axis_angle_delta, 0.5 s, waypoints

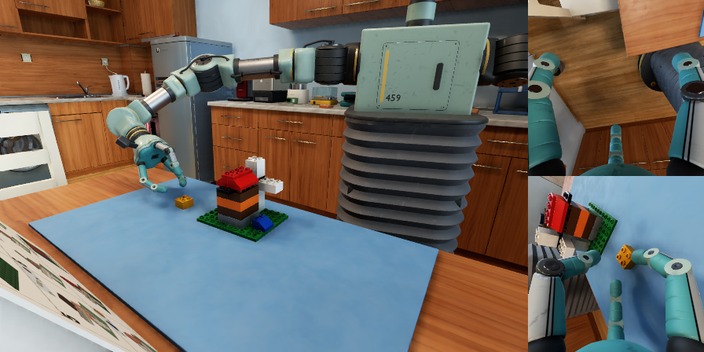R 379 -536 818, 27 80 -53, -17 -50 -85, 46, tips 0 -31 146, 27 16 147, -27 15 146. L 496 300 1010, 0 0 -100, 0 -100 0, 142, tips 0 82 147, 71 -41 147, -71 -41 147. Base. Camera 945 -98 1050, -90 -32 -31, -34 94 0

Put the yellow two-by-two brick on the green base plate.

right position: 0.9 2.8 -1.7; rotation: -0.97 -0.07 0.25 0.2; gripper: 4.7; thumb: 0.0 0.1 0.0; index: 0.0 0.0 0.0; middle: 0.0 0.0 0.0
left position: 0.0 0.0 0.0; rotation: -0.66 0.75 0.03 0.1
base: 0.0 0.0 0.0
